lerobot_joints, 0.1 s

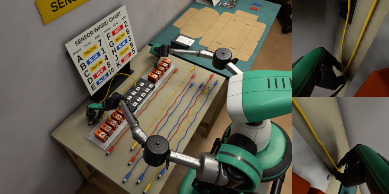R joints 112 34 -103 56 -130 65 -157, 768 -380 864, -1 -62 -78, 100 -2 1, 0, tips 15 37 123, 16 58 124, 7 45 63, -10 42 56, -22 41 51. L joints 111 24 -103 56 46 -68 26, 779 287 865, 5 68 -73, -100 8 0, 1, tips 14 -34 125, 17 -57 126, 7 -44 63, -10 -42 56, -21 -40 51. Torso joints 130. Base. Camera 224 624 1805, 34 -53 -78, -83 -55 2
{"right_j1.pos": 112.3, "right_j2.pos": 33.6, "right_j3.pos": -103.4, "right_j4.pos": 55.7, "right_j5.pos": -130.0, "right_j6.pos": 64.6, "right_j7.pos": -156.6, "right_grip.pos": 0, "right_thumb_x.pos": 14.9, "right_thumb_y.pos": 37.1, "right_thumb_z.pos": 123.2, "right_index_x.pos": 16.0, "right_index_y.pos": 58.1, "right_index_z.pos": 124.1, "right_middle_x.pos": 6.8, "right_middle_y.pos": 44.7, "right_middle_z.pos": 63.0, "right_ring_x.pos": -10.3, "right_ring_y.pos": 42.4, "right_ring_z.pos": 56.1, "right_little_x.pos": -21.7, "right_little_y.pos": 41.4, "right_little_z.pos": 50.8, "left_j1.pos": 111.5, "left_j2.pos": 24.1, "left_j3.pos": -103.2, "left_j4.pos": 55.6, "left_j5.pos": 46.0, "left_j6.pos": -68.4, "left_j7.pos": 25.5, "left_grip.pos": 1, "left_thumb_x.pos": 14.4, "left_thumb_y.pos": -34.4, "left_thumb_z.pos": 124.6, "left_index_x.pos": 16.5, "left_index_y.pos": -57.0, "left_index_z.pos": 126.3, "left_middle_x.pos": 6.8, "left_middle_y.pos": -43.9, "left_middle_z.pos": 63.5, "left_ring_x.pos": -10.1, "left_ring_y.pos": -41.6, "left_ring_z.pos": 56.5, "left_little_x.pos": -21.4, "left_little_y.pos": -40.3, "left_little_z.pos": 51.3, "t1.pos": 129.8, "forward.pos": 0.0, "left.pos": 0.0, "turn_left.pos": 0.0}

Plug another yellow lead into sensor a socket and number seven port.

{"right_j1.pos": 112.0, "right_j2.pos": 31.5, "right_j3.pos": -103.3, "right_j4.pos": 53.6, "right_j5.pos": -129.9, "right_j6.pos": 64.6, "right_j7.pos": -156.6, "right_grip.pos": 0, "right_thumb_x.pos": 16.4, "right_thumb_y.pos": 42.3, "right_thumb_z.pos": 121.1, "right_index_x.pos": 17.0, "right_index_y.pos": 51.9, "right_index_z.pos": 122.1, "right_middle_x.pos": 6.7, "right_middle_y.pos": 44.7, "right_middle_z.pos": 62.9, "right_ring_x.pos": -10.6, "right_ring_y.pos": 42.4, "right_ring_z.pos": 56.2, "right_little_x.pos": -21.7, "right_little_y.pos": 42.3, "right_little_z.pos": 50.9, "left_j1.pos": 110.8, "left_j2.pos": 23.1, "left_j3.pos": -102.9, "left_j4.pos": 52.1, "left_j5.pos": 46.0, "left_j6.pos": -68.6, "left_j7.pos": 25.4, "left_grip.pos": 0, "left_thumb_x.pos": 16.2, "left_thumb_y.pos": -46.5, "left_thumb_z.pos": 121.5, "left_index_x.pos": 17.8, "left_index_y.pos": -44.8, "left_index_z.pos": 122.1, "left_middle_x.pos": 6.8, "left_middle_y.pos": -44.9, "left_middle_z.pos": 62.3, "left_ring_x.pos": -10.1, "left_ring_y.pos": -43.6, "left_ring_z.pos": 55.5, "left_little_x.pos": -20.9, "left_little_y.pos": -40.3, "left_little_z.pos": 51.3, "t1.pos": 129.8, "forward.pos": 0.1, "left.pos": 0.0, "turn_left.pos": 0.0}
